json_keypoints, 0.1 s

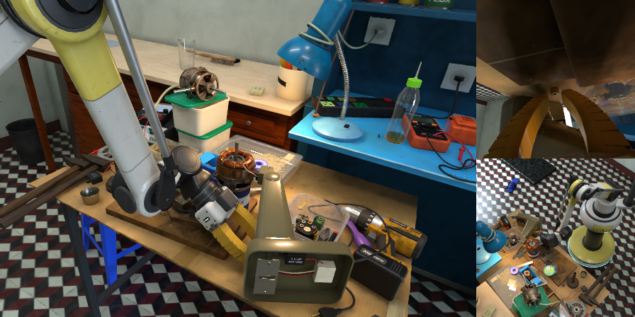R 244 -534 24, -52 -60 -61, 76 -65 0, 25. Camera -196 -328 533, 83 -26 -49, -26 -96 6
{"arm": {"points": [306.5, -462.0, 96.5, 227.4, -519.8, 23.7, 261.1, -548.8, 23.7]}}

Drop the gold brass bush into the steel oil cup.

{"arm": {"points": [303.2, -465.5, 92.3, 224.3, -523.4, 19.5, 257.6, -552.2, 19.5]}}
